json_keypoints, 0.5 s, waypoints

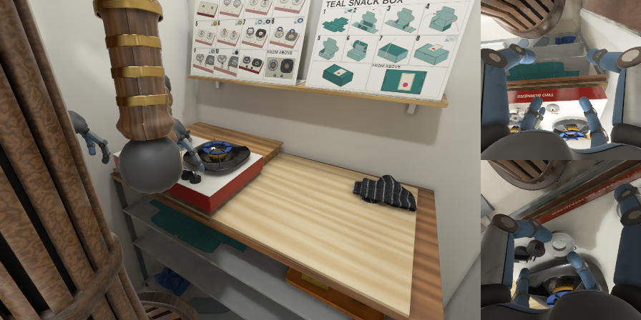R 367 -124 935, 0 -1 -100, 99 -15 0, 43, tips 0 -33 163, 116 0 177, 0 30 163, -117 0 177. L 268 139 983, 12 -7 -99, -22 97 -10, 120, tips 0 70 179, 69 0 179, 0 -69 179, -69 0 179. Base. Camera -374 -473 1362, 88 11 -47, 12 -99 -1
{"right": {"points": [366.6, -122.7, 1055.0, 335.7, -119.2, 934.9, 397.8, -128.3, 935.1], "thumb": [0.0, -32.5, 162.9], "index": [115.7, 0.2, 176.9], "middle": [-0.2, 29.9, 162.7], "ring": [-116.6, -0.2, 176.6]}, "left": {"points": [253.6, 147.9, 1101.7, 252.6, 206.9, 976.1, 283.5, 71.5, 989.8], "thumb": [0.0, 70.1, 178.9], "index": [69.0, -0.4, 178.8], "middle": [0.2, -69.1, 179.1], "ring": [-69.3, -0.1, 179.1]}, "base": [0.0, 0.0, 0.000]}

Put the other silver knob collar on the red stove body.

{"right": {"points": [366.2, -123.9, 1051.1, 342.9, -120.5, 931.0, 390.4, -127.5, 931.2], "thumb": [0.0, -26.3, 158.9], "middle": [0.6, 19.0, 156.6], "ring": [-116.2, -0.2, 176.8]}, "left": {"points": [253.8, 148.1, 1101.6, 252.7, 207.3, 976.0, 283.6, 71.6, 989.6], "thumb": [0.0, 70.0, 178.9], "index": [69.4, -0.4, 178.8], "middle": [0.2, -69.5, 179.2], "ring": [-69.7, -0.1, 179.1]}}
